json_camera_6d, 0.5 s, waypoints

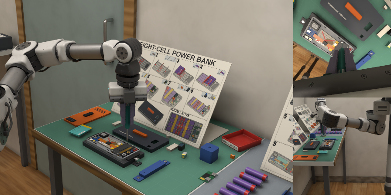R -60 71 1154, -3 93 38, 98 -4 17, 14. Base. Camera 1466, 3 -92 -38
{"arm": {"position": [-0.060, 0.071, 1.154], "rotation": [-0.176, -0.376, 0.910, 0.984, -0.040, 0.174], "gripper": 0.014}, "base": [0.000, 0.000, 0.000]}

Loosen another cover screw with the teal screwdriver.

{"arm": {"position": [-0.059, 0.071, 1.154], "rotation": [0.851, -0.171, 0.497, 0.525, 0.336, -0.782], "gripper": 0.000}, "base": [-0.001, 0.000, 0.000]}
